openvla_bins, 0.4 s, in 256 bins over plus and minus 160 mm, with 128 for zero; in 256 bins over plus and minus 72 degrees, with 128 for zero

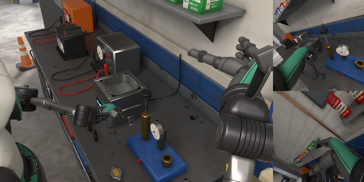R 163 -83 501, -40 -56 73, 92 -22 33, 96, tips 15 -12 123, 21 106 124, 4 106 125, -13 107 122, -28 104 102. L -75 132 1019, 35 67 65, -19 73 -66, 71, tips 15 -4 125, 24 -89 126, 7 -90 125, -10 -40 66, -22 -39 60. Camera 1814, -1 -82 -57

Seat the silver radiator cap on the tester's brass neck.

128 128 128 128 128 128 255 128 128 128 128 128 128 128 128 128 128 128 128 128 128 128 117 213 134 152 124 150 187 128 128 128 128 128 128 128 128 128 128 128 128 128 128 128
